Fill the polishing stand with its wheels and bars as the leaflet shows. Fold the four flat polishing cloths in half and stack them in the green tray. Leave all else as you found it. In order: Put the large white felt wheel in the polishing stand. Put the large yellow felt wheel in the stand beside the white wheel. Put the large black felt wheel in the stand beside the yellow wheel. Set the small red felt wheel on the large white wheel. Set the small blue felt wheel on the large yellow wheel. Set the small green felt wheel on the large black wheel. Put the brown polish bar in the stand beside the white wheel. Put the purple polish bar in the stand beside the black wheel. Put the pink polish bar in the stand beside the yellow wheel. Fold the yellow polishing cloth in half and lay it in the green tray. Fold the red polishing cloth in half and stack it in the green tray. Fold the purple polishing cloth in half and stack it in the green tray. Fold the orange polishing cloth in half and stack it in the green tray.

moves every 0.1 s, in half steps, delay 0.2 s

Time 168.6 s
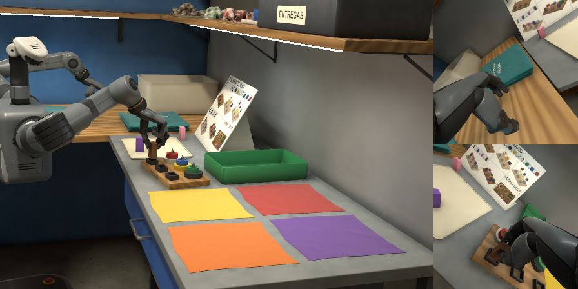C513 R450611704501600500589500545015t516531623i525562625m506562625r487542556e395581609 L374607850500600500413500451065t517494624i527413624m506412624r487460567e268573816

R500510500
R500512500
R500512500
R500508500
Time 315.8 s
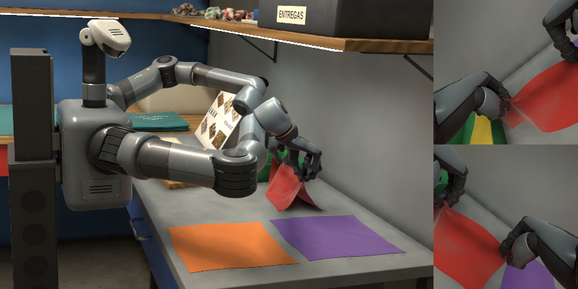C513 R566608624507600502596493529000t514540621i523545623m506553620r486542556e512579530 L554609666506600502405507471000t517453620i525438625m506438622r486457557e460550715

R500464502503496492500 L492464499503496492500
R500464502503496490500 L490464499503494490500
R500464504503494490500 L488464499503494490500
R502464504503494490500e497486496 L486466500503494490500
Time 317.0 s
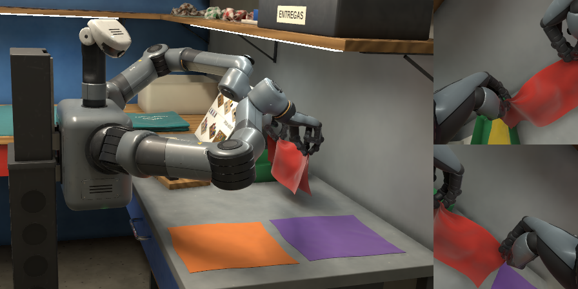C513 R567590626522597509590476536000t514540621i523545623m506553620r486542556e511574527 L550591665522597509410524464000t517453620i525438625m506438622r486457557e454541715

hold
hold
hold
hold
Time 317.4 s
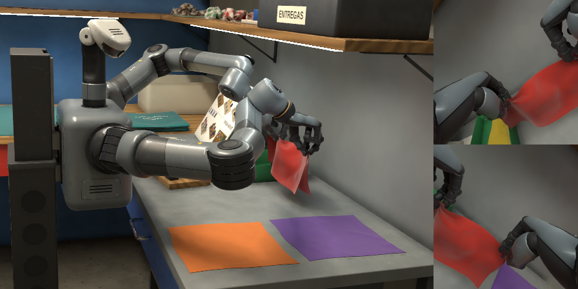C513 R567590626523597509590476536000t514540621i523545623m506553620r486542556e511574527 L550591665522597509410524464000t517453620i525438625m506438622r486457557e454541715

hold
hold
R499496508500496500500 L495494505500498498500
R500494516498492498500 L491486511498494498500
R501490522498488498500 L486484514498492498500
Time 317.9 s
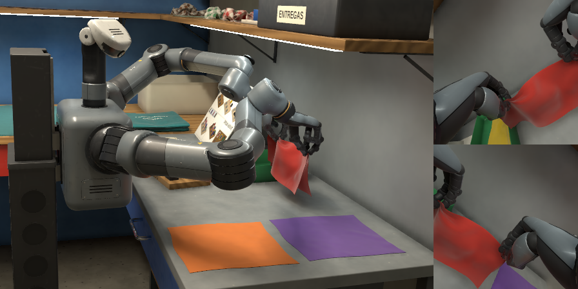C513 R567590626523597509590476536000t514540621i523545623m506553620r486542556e511574527 L550591665522597509410524464000t517453620i525438625m506438622r486457557e454541715

R501486528498488498500 L482486518498490498500
R500486532498486496500 L480486520496488498500
R500486534497484496500 L477486521496486498500
R502488536498484496500 L477488523496486498500
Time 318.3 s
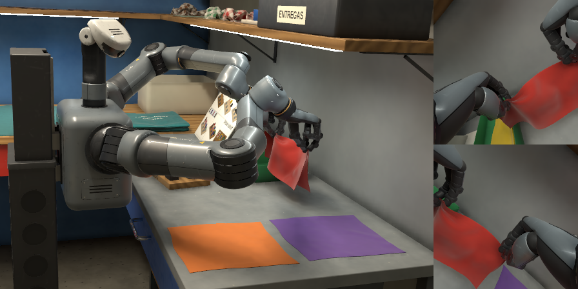C513 R567588631523597510587475543000t514540621i523545623m506553620r486542556e513574530 L547588668523597509413525458000t517453620i525438625m506438622r486457557e451540717

R501492538498484496500 L477492523498486498500
R501496538499482494500 L477496521498484498500
R499498540499482494500 L477498521496484498500
R499498540498482496500 L477498523496484498500e479492506
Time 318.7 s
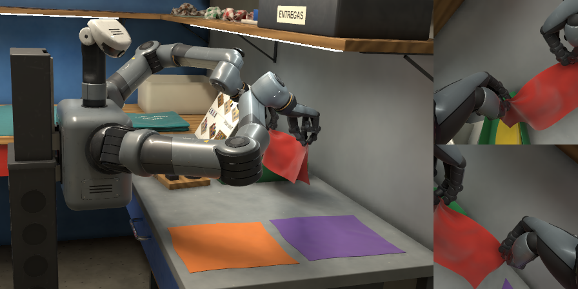C513 R567586638525596511580473553000t514540621i523545623m506553620r486542556e515574535 L542586673524597509418526449000t517453620i525438625m506438622r486457557e446539719

R499496542499482494500 L477496523498484498500m500509496
R499496542499482494500e509500525 L477496521498484498500
R499498544501482494500e508496521 L477498521497484496500
R497500546501480494500e507496523 L477500521497484496500
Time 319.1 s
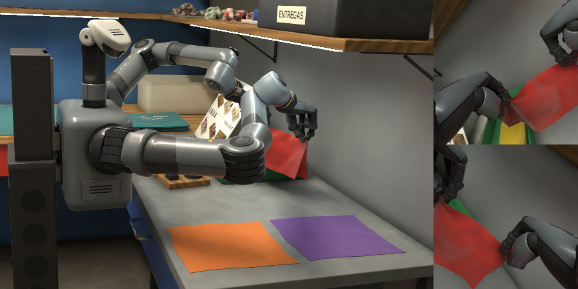C513 R567585648527595513571471564000t514540621i523545623m506553620r486542556e517575541 L537585678526596510425526439000t517453620i525438625m506438622r486457557e442537721

R497498546501480494500e509504529 L477500521498482496500
R497500546501482494500e508506531 L478498519498482498500
R499500544501482494500 L480498520498484498500
R497500546499482494500 L480498520498484496500
